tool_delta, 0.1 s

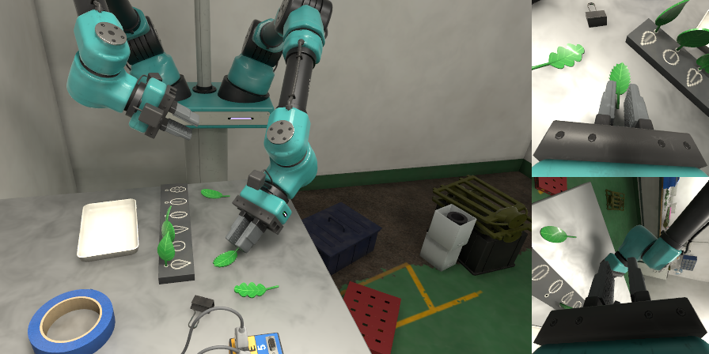R -137 317 727, 87 48 11, 48 -88 6, 22. L -25 479 575, -54 58 -61, -75 0 66, 16. Camera 504, 3 51 86, 100 -5 0

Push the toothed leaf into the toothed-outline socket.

R500500500 L500500500500500500484
